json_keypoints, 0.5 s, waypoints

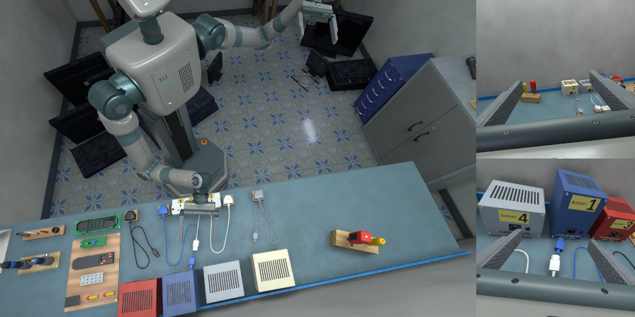R 554 -373 122, 54 -71 -46, -76 -64 11, 128. L 437 488 549, 63 -77 -7, -76 -64 11, 128. Base. Camera 718 -341 1150, -26 33 -91, 75 66 3
{"right": {"points": [489.1, -288.3, 176.4, 609.7, -325.7, 113.7, 497.5, -420.9, 129.4]}, "left": {"points": [360.5, 580.2, 557.5, 380.4, 440.6, 557.6, 493.0, 535.1, 540.7]}, "base": [0.0, 0.0, 0.000]}

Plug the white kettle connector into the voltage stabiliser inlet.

{"right": {"points": [480.8, -292.2, 167.4, 594.9, -335.6, 96.9, 480.1, -425.6, 121.7]}, "left": {"points": [360.6, 580.1, 557.3, 380.4, 440.6, 557.3, 493.1, 535.0, 540.6]}, "base": [-0.1, 0.0, 0.000]}
